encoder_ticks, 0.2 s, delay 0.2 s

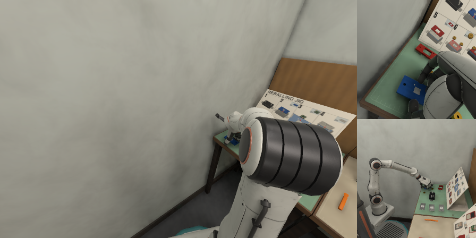R joints 28 7 116 -48 32 66, 568 -314 -1, 16 5 -99, 37 -93 2, 25, tips 23 34 155, 24 99 157, 9 61 96, -14 57 86, -30 57 78. Torso joints 305. Base. Camera 28 140 589, 82 -14 -56, -17 -99 0
2366,2128,3365,1503,2408,2804,25,23,34,155,24,99,157,9,61,96,-14,57,86,-30,57,78,305,0,0,2048

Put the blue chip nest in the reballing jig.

2366,2117,3355,1522,2426,2771,10,25,51,150,26,83,151,9,62,90,-14,58,82,-30,59,73,305,0,0,2048
